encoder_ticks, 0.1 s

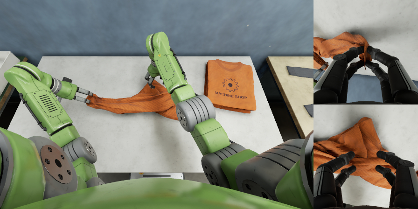R joints -22 13 61 27 136 124 -137, 562 -4 125, 0 0 -100, 43 -90 0, 46, tips 19 -31 146, 18 31 146, -18 30 146, -18 -31 147. L joints 37 -22 73 65 142 155 -21, 441 334 170, 21 -37 -91, 37 89 -27, 0, tips 19 8 148, 18 -8 149, -18 -10 148, -18 6 148. Torso joints 749. Base. Head 0 63. Camera 97 1 775, 45 0 -89, 0 -100 0
1798,2199,2737,2350,3598,3464,492,46,19,-31,146,18,31,146,-18,30,146,-18,-31,147,2466,1797,2875,2786,3660,3813,1813,0,19,8,148,18,-8,149,-18,-10,148,-18,6,148,749,0,0,2048,2048,2766

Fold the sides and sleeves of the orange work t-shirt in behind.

1795,2211,2686,2353,3629,3411,486,35,19,-25,145,18,22,145,-18,21,145,-18,-21,145,2466,1797,2875,2785,3660,3813,1812,0,19,-13,138,18,22,132,-18,17,133,-18,-23,132,749,0,0,2048,2048,2765
